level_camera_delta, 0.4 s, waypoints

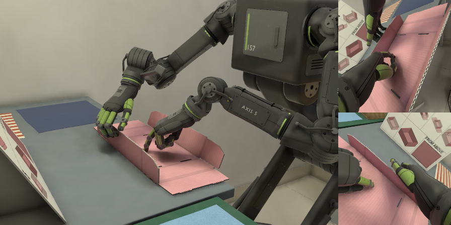R -112 395 1013, 14 99 -7, -70 5 -72, 0, tips 64 96 80, 23 82 105, 4 84 111, -13 78 106, -32 68 90. L 9 430 967, -3 100 2, 99 3 -10, 0, tips 33 -78 94, 29 -110 121, 5 -40 64, -10 -37 58, -22 -38 55. Base. Camera 438, 1 31 95, 100 -3 0

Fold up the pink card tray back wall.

R503500503500501500500t500500500i500495498m500500500r500500500l500501501 L502506497499499497500t500499501i496505502m500500500r500500500l501500500 B500500500
